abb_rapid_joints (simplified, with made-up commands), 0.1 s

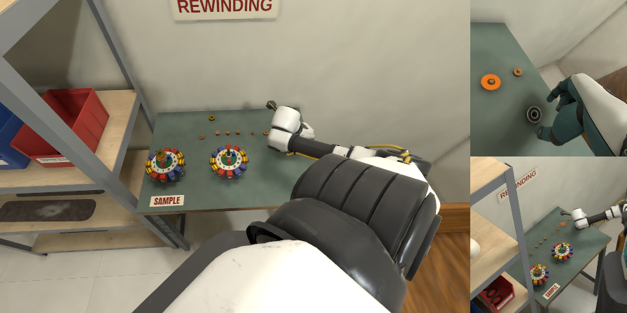R joints -23 54 98 18 -88 119, 244 -596 858, -1 0 -100, -28 -96 0, 29, tips 15 16 124, 15 77 126, 7 44 74, -10 40 66, -22 39 59. Torso joints 436. Base. Head -45 55. Camera 41 -57 1528, 40 -40 -82, -71 -71 0
MoveAbsJ [-23.2,53.7,98.0,17.6,-88.5,118.7], v10, fine, tool0;
g_MoveTo 29.1;
Set_thumb [14.8,16.5,124.1];
Set_index [15.0,77.1,125.6];
Set_middle [6.5,44.0,73.8];
Set_ring [-10.3,40.4,65.6];
Set_little [-21.7,39.0,59.3];
Set_torso [436.1];
Set_base [0.0,0.0,0.0];
Set_head [-44.9,55.3];

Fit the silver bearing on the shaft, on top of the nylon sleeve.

MoveAbsJ [-21.3,51.2,95.7,15.1,-87.9,117.4], v100, fine, tool0;
g_MoveTo 28.9;
Set_thumb [14.9,15.9,124.1];
Set_index [15.5,77.5,125.5];
Set_middle [6.6,44.0,73.9];
Set_ring [-10.3,40.4,65.8];
Set_little [-21.5,39.0,59.3];
